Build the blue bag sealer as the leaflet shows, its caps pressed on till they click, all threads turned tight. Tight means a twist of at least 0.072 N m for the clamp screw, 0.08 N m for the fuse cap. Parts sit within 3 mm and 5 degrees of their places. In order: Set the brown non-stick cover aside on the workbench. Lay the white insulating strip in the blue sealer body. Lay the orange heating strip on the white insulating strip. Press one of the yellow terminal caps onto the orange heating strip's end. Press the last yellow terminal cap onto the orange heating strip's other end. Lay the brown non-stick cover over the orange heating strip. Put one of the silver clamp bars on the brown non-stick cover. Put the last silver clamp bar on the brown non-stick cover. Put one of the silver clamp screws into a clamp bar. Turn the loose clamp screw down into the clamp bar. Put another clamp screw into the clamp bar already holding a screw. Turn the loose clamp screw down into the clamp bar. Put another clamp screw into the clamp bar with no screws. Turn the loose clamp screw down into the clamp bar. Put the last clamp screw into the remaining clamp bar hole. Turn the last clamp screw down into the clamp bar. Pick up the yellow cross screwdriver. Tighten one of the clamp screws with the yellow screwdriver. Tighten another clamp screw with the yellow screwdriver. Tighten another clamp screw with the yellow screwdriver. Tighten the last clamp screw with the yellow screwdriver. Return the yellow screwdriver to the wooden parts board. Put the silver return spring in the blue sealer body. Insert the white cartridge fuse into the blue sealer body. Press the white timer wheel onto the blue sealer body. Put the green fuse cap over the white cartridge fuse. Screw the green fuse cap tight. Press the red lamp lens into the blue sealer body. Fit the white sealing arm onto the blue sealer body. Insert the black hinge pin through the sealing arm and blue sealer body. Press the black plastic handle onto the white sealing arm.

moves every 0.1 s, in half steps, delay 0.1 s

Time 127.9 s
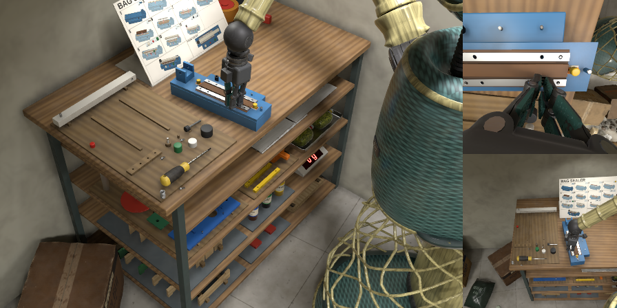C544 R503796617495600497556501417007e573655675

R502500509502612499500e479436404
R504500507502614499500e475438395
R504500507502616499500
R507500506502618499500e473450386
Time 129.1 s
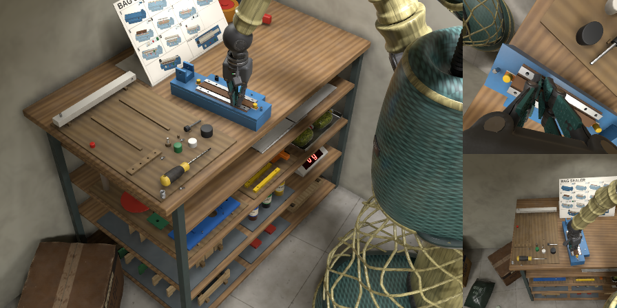C544 R506796620502600504413500548007e560631613

R504502493500582498500e486500449
R501502494500556498500e490500465
R501502496500534498500
hold
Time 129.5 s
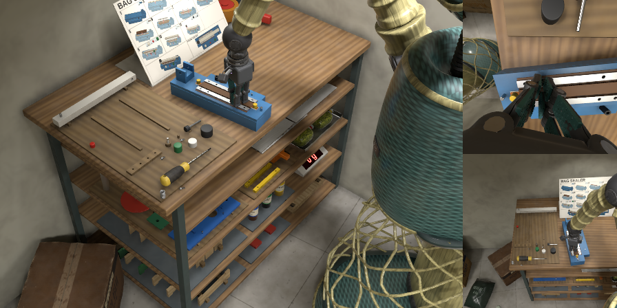C544 R507796619504600503447500585007e558631606

hold
R499502498500500500510
R499502498500500500508
R500502498
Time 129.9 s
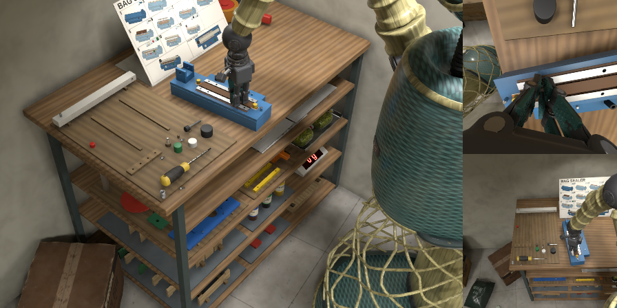C544 R507796618504600503453499588011e558631605

hold
hold
R500502500500488498500
R500500500500474498500
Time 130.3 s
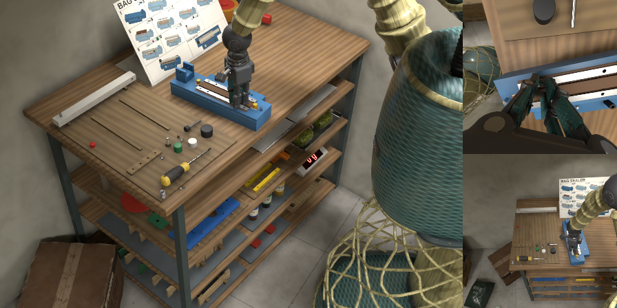C544 R507796618504600503453499588015e558631604

R500500502500450500500e506500534
R497500503500426500500
R495500505500406500500
R493500502500392500500e516506568
